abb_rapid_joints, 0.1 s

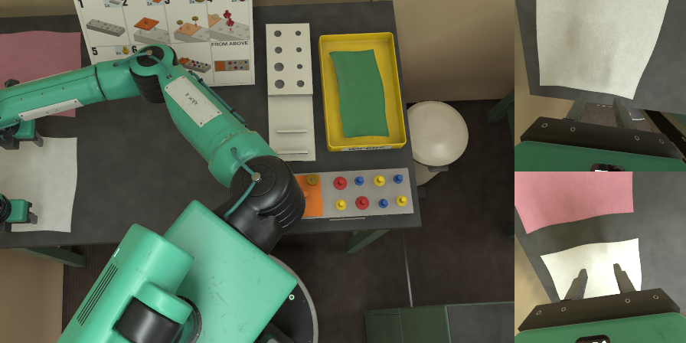R joints 67 16 -79 69 -112 85 -78, 679 -60 928, 1 1 -100, -77 -64 -1, 50. L joints 73 29 -94 98 73 -80 20, 554 90 928, -1 0 -100, -77 -63 1, 50. Torso joints 759. Base. Camera -30 -80 2221, 16 -20 -97, -79 -62 0
T_ROB_R: MoveAbsJ [67.3,15.9,-79.3,69.3,-112.0,85.4,-77.6], vmax, fine, tool0;
T_ROB_R: g_MoveTo 50.3;
T_ROB_L: MoveAbsJ [72.7,29.0,-94.2,97.7,73.2,-79.9,20.0], vmax, fine, tool0;
T_ROB_L: g_MoveTo 49.8;
Set_torso [758.6];
Set_base [0.0,0.0,0.0];

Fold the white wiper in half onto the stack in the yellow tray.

T_ROB_R: MoveAbsJ [66.6,13.3,-79.9,62.8,-112.7,82.5,-80.9], vmax, fine, tool0;
T_ROB_L: MoveAbsJ [71.3,27.9,-94.8,93.0,72.2,-77.5,16.9], vmax, fine, tool0;
Set_base [0.0,0.1,0.0];
